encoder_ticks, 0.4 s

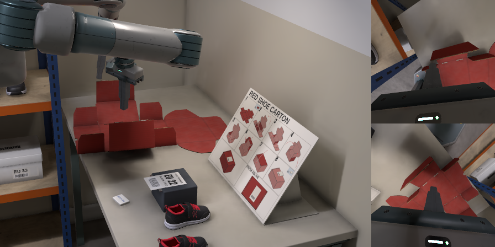R joints 77 15 -99 107 70 -72 75, 514 57 190, 7 18 -98, -35 93 15, 0. L joints 91 -24 115 92 79 66 -3, 583 381 193, -17 6 -98, 86 -48 -18, 0. Torso joints 884. Base. Camera -313 -1428 898, 54 73 -42, 81 -58 3
2927,2223,924,3265,2841,1227,2898,0,3078,1779,3351,3090,2950,2805,2019,0,884,0,0,2048

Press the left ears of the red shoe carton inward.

2920,2121,871,3106,2873,1287,2509,0,3095,1771,3431,3106,2789,2756,2426,0,885,0,0,2048
